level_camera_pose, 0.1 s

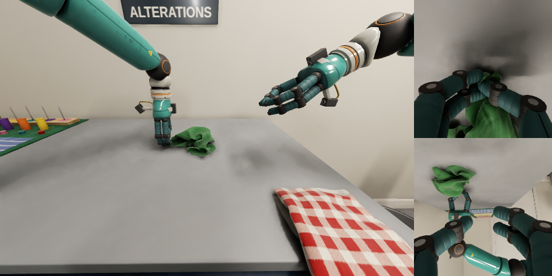R 147 68 328, -84 54 1, -1 0 -100, 26, tips 0 -22 145, 12 21 147, -12 20 147. L -142 223 433, -1 100 -5, 0 5 100, 0, tips 0 3 141, 12 -7 144, -12 -2 142. Base. Head 0 26. Camera 997, 0 43 90, 100 0 0
R537517332416554501499500400026t500500500i500500500m500500500 L465556358499600495500505600000t500500500i500500500m500500500 B500500500 E500500

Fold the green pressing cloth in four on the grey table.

Rm500501500 L465554358t500484491i500518492m500509495
